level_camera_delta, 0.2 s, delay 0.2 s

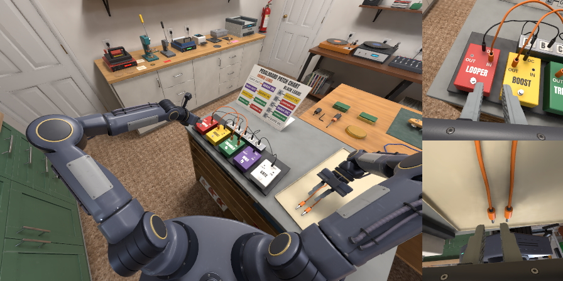R 451 627 211, -61 71 -36, 50 0 -87, 20. L -70 508 572, 45 71 55, 77 1 -64, 25. Base. Camera 688, 0 77 64, 100 0 0

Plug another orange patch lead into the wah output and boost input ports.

R485509492 L500500500500500500500 B500500500
